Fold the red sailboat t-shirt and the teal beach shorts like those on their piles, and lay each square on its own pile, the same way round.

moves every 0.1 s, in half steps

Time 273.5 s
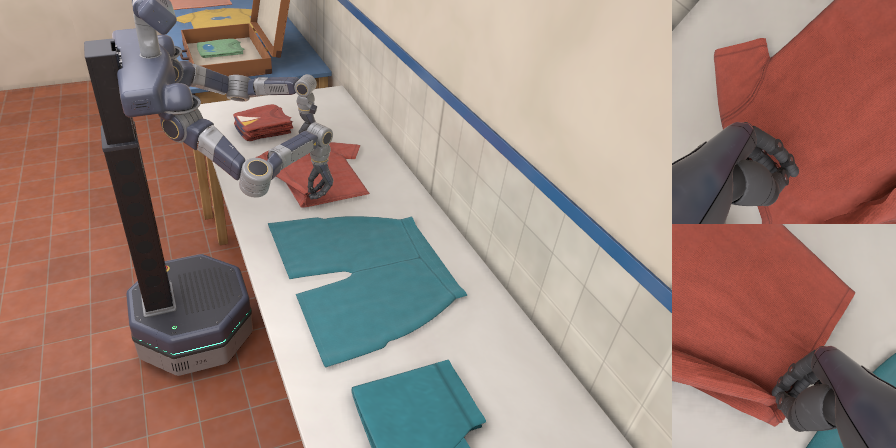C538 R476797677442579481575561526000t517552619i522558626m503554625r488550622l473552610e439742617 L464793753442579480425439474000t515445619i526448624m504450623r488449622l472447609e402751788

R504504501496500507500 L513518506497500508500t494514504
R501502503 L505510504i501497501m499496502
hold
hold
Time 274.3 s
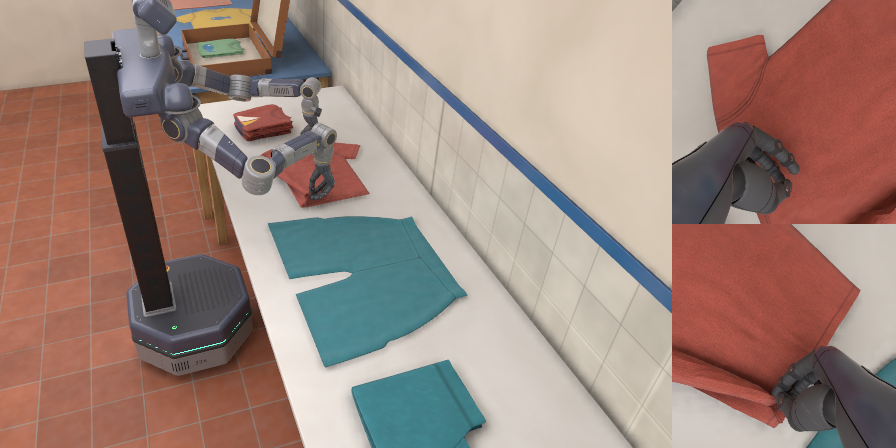C538 R477798677440577479573564525000t517552619i522558626m503554625r488550622l473552610e440742619 L465795754440577480427437475000t509460623i527445626m502445626r488448622l472446609e404750786

L472484489502500488500t502521501i498483500m500485500r500482500l500480500
R497498501500500500500 L470482488504500487500t503517500i498484499m501487499r500482499
L469484485504500487500t502509500i498491500m501491500r500489499
R498498499 L467484485504500487500t502503500i498496500m501495500l501495499
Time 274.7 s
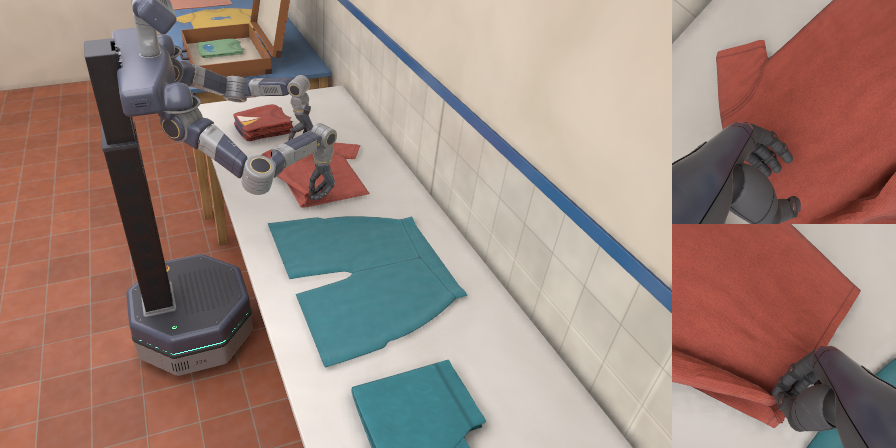C538 R477798677439577479573564525000t517552619i522558626m503554625r488550622l473552610e440741619 L459792751448584482421445473039t512481624i524426625m503428625r488427621l472426609e398754791

L465484484505500485500i498499500l501497500
L463484484505500485500
L461486483506500483500t501499500
L460488482506500483500t501499500
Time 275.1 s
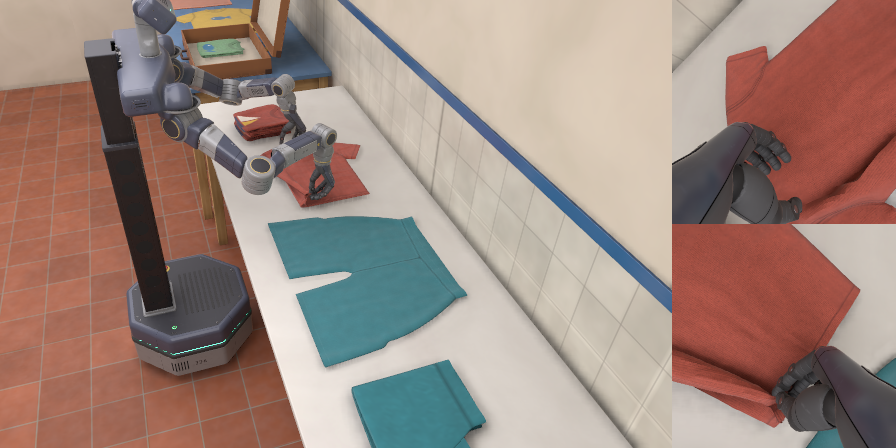C538 R477798677439577479573564525000t517552619i522558626m503554625r488550622l473552610e440741619 L452789747459590486415457471041t513482624i522425625m503426626r487426621l473423609e393758793

L458490482506500483500e480516510
L458494482508500484500t501500500i499500500e480514510
L456498479508500484500t501500500m501500500
L454500478506500483500
